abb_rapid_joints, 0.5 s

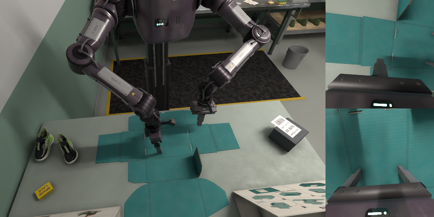R joints 71 37 -104 84 -55 -7 55, 479 -153 16, 3 15 -99, 98 -18 0, 105. L joints 60 33 -86 96 -64 -31 133, 461 66 57, 20 -14 -97, -17 -98 10, 0. Torso joints 873. Base. Camera 974 -271 839, -63 18 -75, 28 96 -1
T_ROB_R: MoveAbsJ [71.1,37.1,-104.4,84.1,-55.2,-7.3,54.7], vmax, fine, tool0;
T_ROB_R: g_MoveTo 104.7;
T_ROB_L: MoveAbsJ [59.7,32.8,-85.8,95.6,-64.4,-31.4,133.1], vmax, fine, tool0;
T_ROB_L: g_MoveTo 0.0;
Set_torso [873.2];
Set_base [0.0,0.0,0.0];

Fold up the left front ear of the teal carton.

T_ROB_R: MoveAbsJ [70.4,36.8,-104.7,83.4,-54.2,-7.3,54.1], vmax, fine, tool0;
T_ROB_R: g_MoveTo 105.0;
T_ROB_L: MoveAbsJ [57.6,40.3,-90.8,105.7,-66.5,-37.3,137.3], vmax, fine, tool0;
Set_torso [871.3];
Set_base [0.1,0.0,0.0];
